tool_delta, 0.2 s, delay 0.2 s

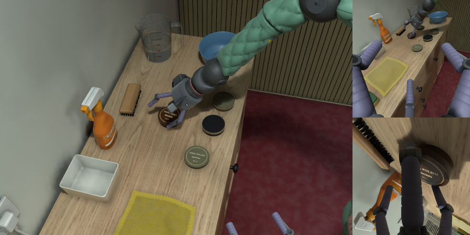R -99 915 744, -68 73 3, 73 68 -3, 91. L 100 721 282, -31 14 94, 90 -28 34, 102. Camera 1754, -5 78 62, 100 6 0

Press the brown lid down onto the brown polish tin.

R501501494499500500511 L500500500500500500500
